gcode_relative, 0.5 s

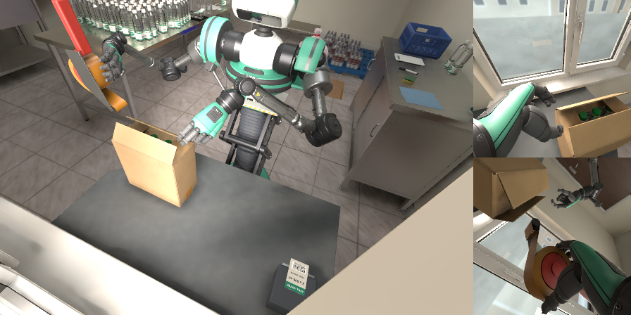R 523 -386 441, 100 -4 1, 4 100 0, 96, tips 2 -13 121, 21 108 121, 4 106 123, -14 101 120, -30 90 108. L 536 -42 340, 8 -57 -82, -100 -3 -8, 47, tips 15 -16 125, 24 -77 125, 7 -77 125, -10 -40 66, -21 -39 60. Base. Camera 972 273 792, -66 -23 -72, -40 91 8

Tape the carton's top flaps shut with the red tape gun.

T1 G91 G1 X0.0 Y-0.3 Z-0.1 A0.0 B0.0 C0.0 S90.3
T2 G91 G1 X0.1 Y-0.4 Z-0.1 A0.0 B0.0 C0.0 S46.7
M100 (base) 1.3 -75.8 -0.1
